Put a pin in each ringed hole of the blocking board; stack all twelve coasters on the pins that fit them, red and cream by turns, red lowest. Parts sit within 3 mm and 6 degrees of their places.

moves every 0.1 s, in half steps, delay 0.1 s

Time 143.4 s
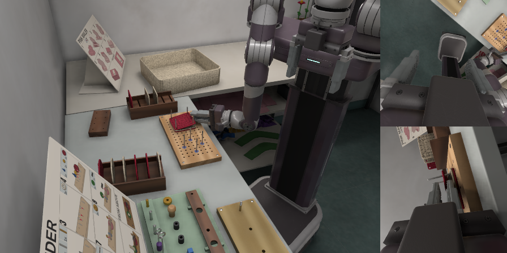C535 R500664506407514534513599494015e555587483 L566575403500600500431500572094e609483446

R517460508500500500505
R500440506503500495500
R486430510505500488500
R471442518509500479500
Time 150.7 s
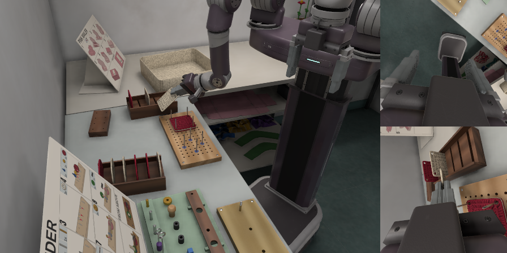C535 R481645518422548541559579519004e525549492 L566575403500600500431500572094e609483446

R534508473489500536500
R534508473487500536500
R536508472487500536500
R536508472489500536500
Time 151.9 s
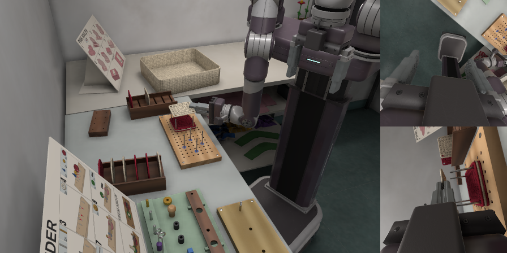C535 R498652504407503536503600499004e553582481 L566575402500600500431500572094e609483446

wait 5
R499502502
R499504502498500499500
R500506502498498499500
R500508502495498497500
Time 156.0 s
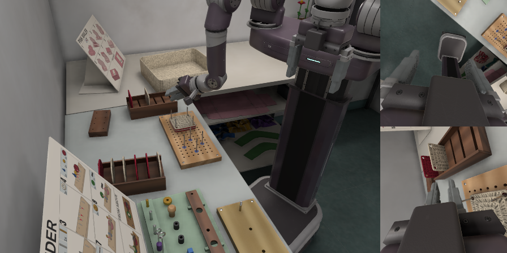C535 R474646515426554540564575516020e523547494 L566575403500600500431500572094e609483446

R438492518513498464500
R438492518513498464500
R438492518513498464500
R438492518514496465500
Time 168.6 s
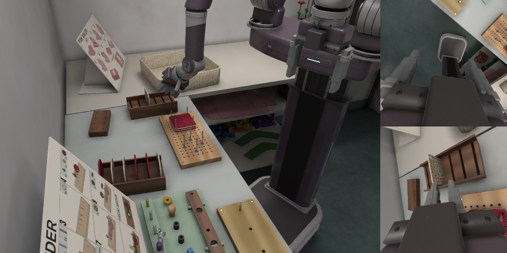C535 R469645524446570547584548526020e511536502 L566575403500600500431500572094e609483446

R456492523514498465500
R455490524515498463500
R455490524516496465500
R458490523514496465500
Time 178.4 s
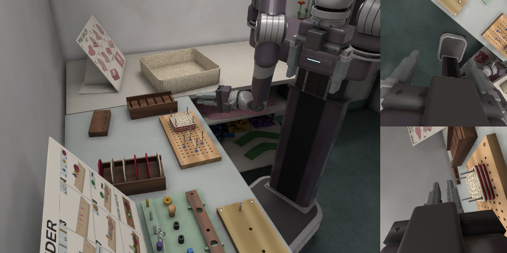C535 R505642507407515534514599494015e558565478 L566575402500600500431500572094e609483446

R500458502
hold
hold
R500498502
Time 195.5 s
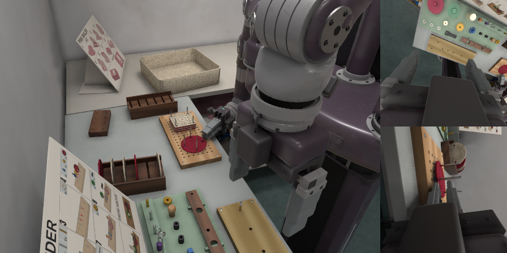C535 R513666474435516426489401489015e551590502 L522574316500600500448500585094e573483350

R509440504
R495424497500500494505
R482422488502500485500
R471442476504500476500
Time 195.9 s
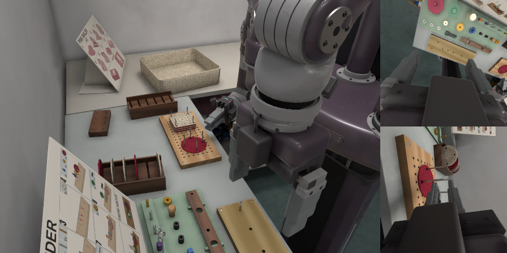C535 R514653474435519426485402488020e552578504 L522575316500600500448500585094e573482349

R463470468506502467500
R458490463507504461500
R457498461507504461500
R457500461507504461500
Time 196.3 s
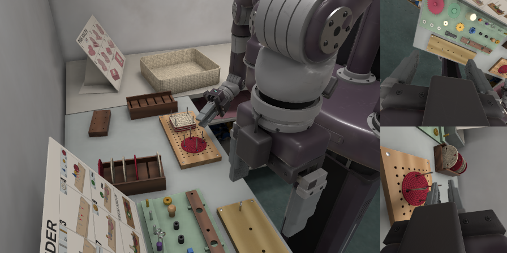C535 R507648468439535428466407484020e544560502 L522575316500600500448500585094e573482349

R458500463509504461500
R458500463508504459500
R460500463509504461500e416446470 Le498504499
R460500465509504461500
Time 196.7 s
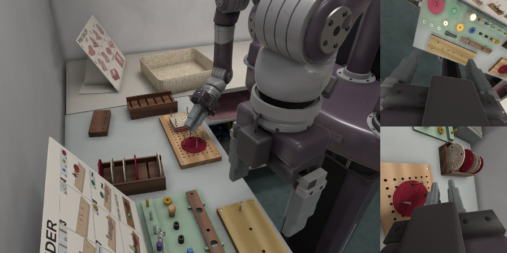C535 R497648459453557433438424480020e530548494 L522575316500600500448500585094e573482349

R460498465509504461500
R458498465510504460500
R460498463510504460500
R460496465509506461500
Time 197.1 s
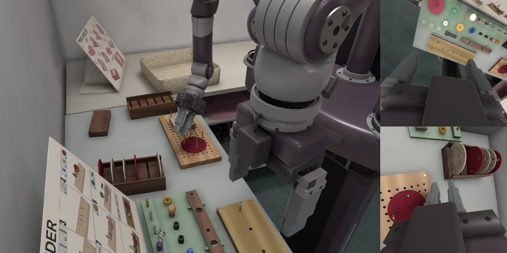C535 R488648451470573439419447476020e513538485 L522575316500600500448500585094e573482350

R460496465509506461500
R460496465509504463500
R460496463509504463500
R462494464507504463500
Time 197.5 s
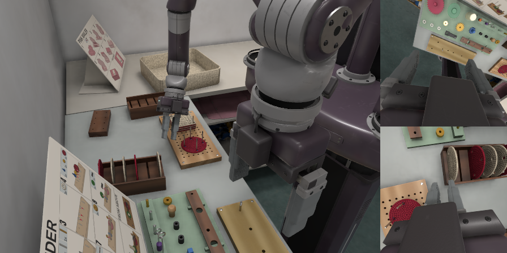C535 R480647443490583445407474476020e499532472 L522575316500600500448500585094e573482350

R464494466505504464500
R471494474505504470500
R481496484505504480500
R492498494502502491500
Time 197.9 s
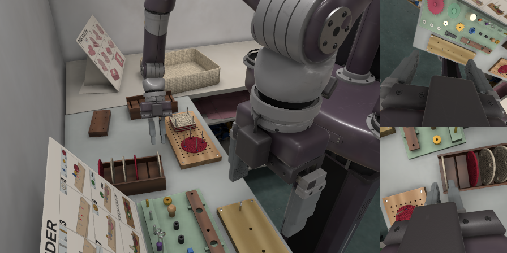C535 R473646437510586450403498478020e487530463 L522575316500600500448500585094e574482350

hold
hold
R500498502500500500500
hold
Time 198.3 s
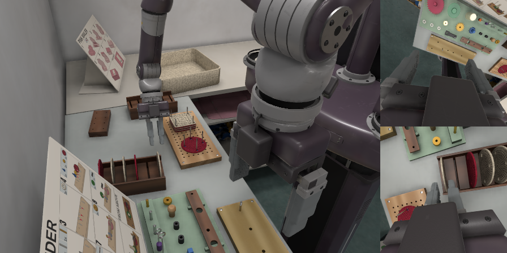C535 R473646436511586450402500478020e486530461 L522575316500600500448500585094e574482350

R500500502
hold
R502502501
R502506500
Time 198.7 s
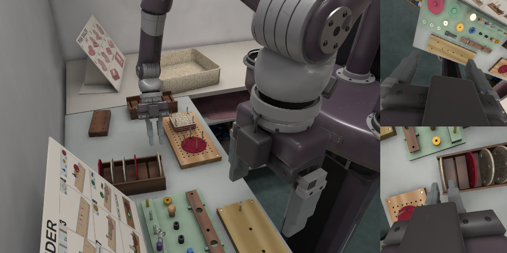C535 R472646436512586450402500478020e486530461 L522575316500600500448500585094e574482350

R501516498
R502532493
R502544491
R504548491
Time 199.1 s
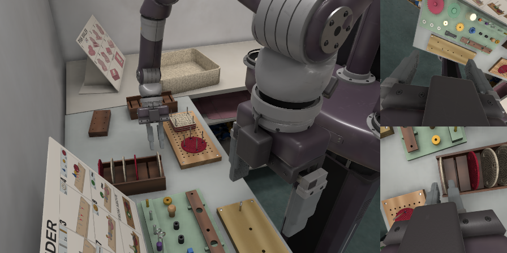C535 R473651435512586450402501478020e485534461 L522575316500600500448500585094e574482350

R504540493
R503526495
R500510500
hold
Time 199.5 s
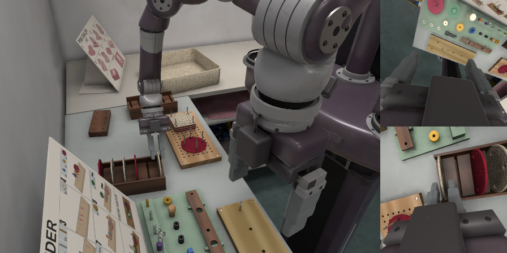C535 R473658433512586450402501478020e483541460 L522575316500600500448500585094e574482350

R502500501
R502500501500500500480
hold
hold
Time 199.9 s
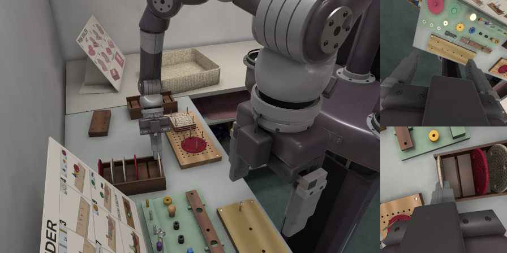C535 R473659433512586450402500478004e483542459 L522575316500600500448500585094e574482350

hold
R500498502
R500490502
R500478502
R502452501
R502430501
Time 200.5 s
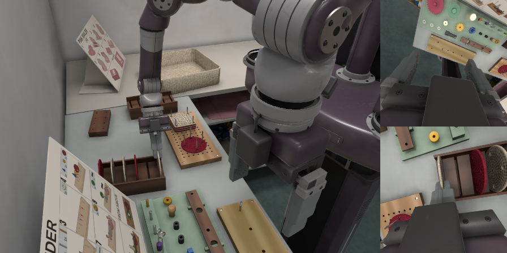C535 R473657433512586450402500478004e483540459 L522575316500600500448500585094e574482350

R503428503499500502500
R506442507497500505500
R513468517494498516500
R519492526492498525500
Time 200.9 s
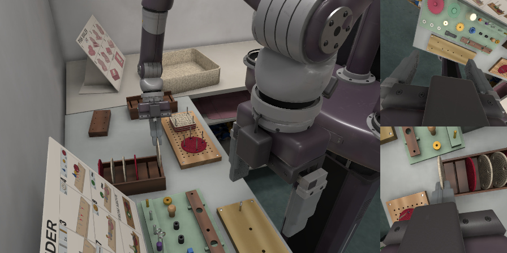C535 R473643434509586450402498478004e487527460 L522575316500600500448500585094e574482350

R523508535489498532500
R526512537490496535500e552520542 Le495504497
R526512537491496537500
R527510534491498537500
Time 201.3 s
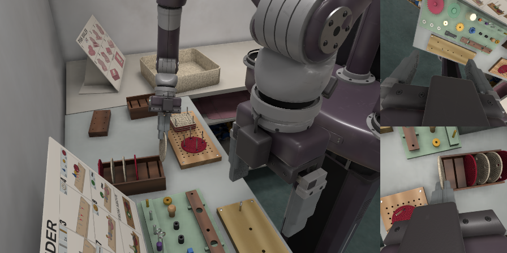C535 R478643439492582444406476478004e496528468 L522575316500600500448500585094e574482350

R526508537491498537500
R526510537491498537500
R526510537490496535500
R527508534490496535500
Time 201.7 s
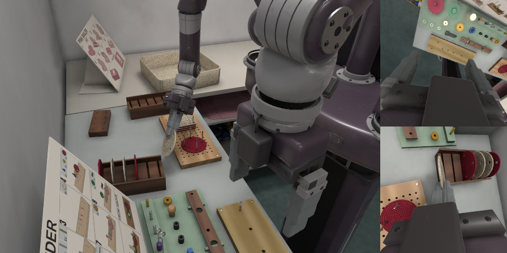C535 R483645446472573438416450479004e507534478 L522575316500600500448500585094e574483350

R527508534490498535500
R527508534491498537500
R527506534491498537500
R528506536491498537500
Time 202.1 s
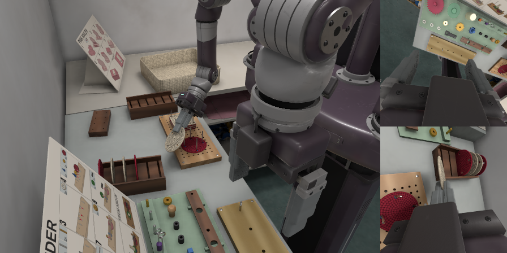C535 R488647453455559433433428482004e517544490 L522575316500600500448500585094e573483350

R527506534489498536500
R527506534489496536500
R529506534490496535500
R530506536491498537500
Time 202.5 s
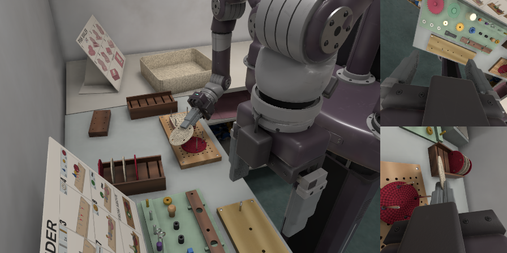C535 R494648460443539428455412488004e529557499 L522575316500600500448500585094e573483350

R530506536491498537500
R530506536490498535500
R527508534490498534500
R526512530489498532500
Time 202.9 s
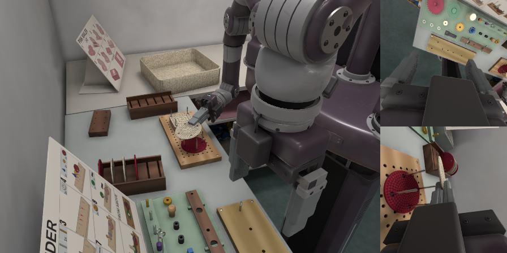C535 R500649467436518425480402493004e539570504 L522575316500600500448500585094e573483350

R518518522493498522500
R509518512497498513500
R503510505499500504500
hold
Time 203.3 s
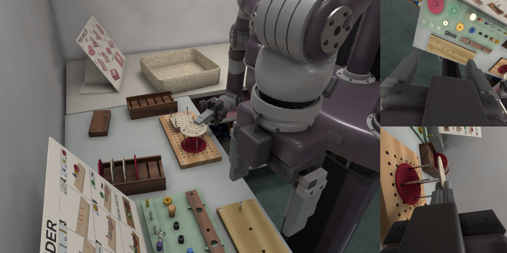C535 R504652472436503424497400498004e544583505 L522575316500600500448500585094e573483349

hold
hold
R500504502
R500506502501500498500
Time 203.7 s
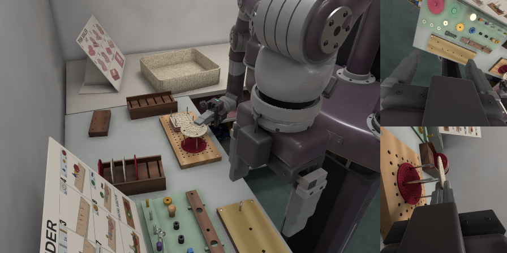C535 R505652472435503424497400498004e544583505 L522575316500600500448500585094e573483350

R500510500503502497500
R500512500505502497500
R502518500503502497500
R502524501
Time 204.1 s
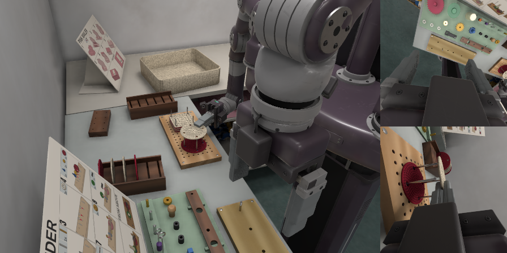C535 R504654471435506424496400496004e544584504 L522575316500600500448500585094e573483350

R500532502503500497500
R500534502505500495500
R501534504508500492500
R501532504508500492500
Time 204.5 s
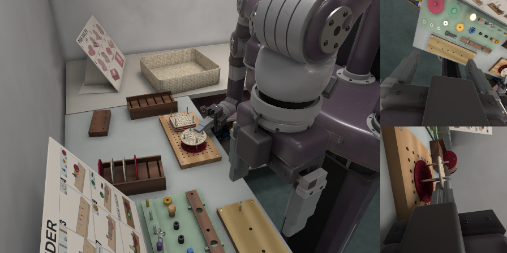C535 R505661471435510425493400493004e544588503 L522575316500600500448500585094e573483350

R500524502507500494500
R500514502
hold
hold
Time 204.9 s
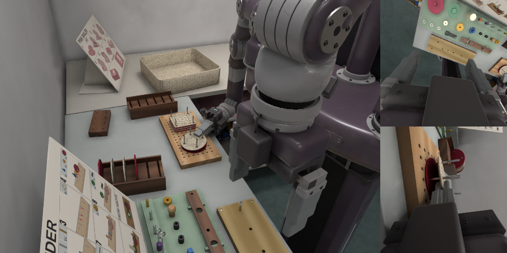C535 R505665471435515425489401489004e544589503 L522575316500600500448500585094e573483350

hold
R500500502500500500511
R500500500
hold
hold
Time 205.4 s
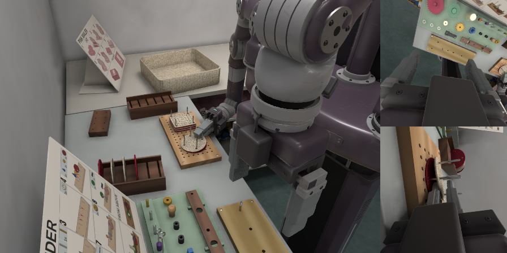C535 R504665471435515425489401489015e544589503 L522575316500600500448500585094e573483350

R505500503
R512500505
R525498510
R542498518
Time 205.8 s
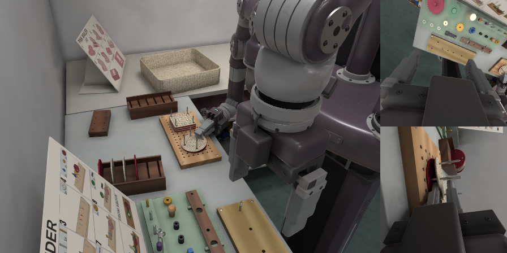C535 R506665472435515425489401489015e545589503 L522575316500600500448500585094e573483350

R546494519
R539486515
R523466509
R509438504
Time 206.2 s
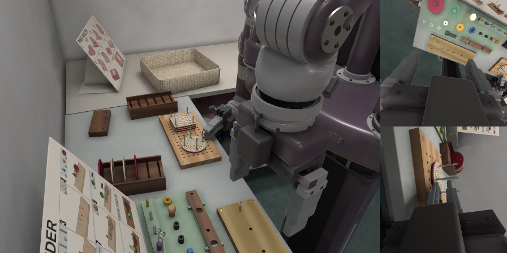C535 R514663475435515426489401489015e552588504 L523575316500600500448500585094e573483350

R493422496502500493505
R476424486502500483500
R460444473504502474500
R447472464506502467500e440418476 Le500502498
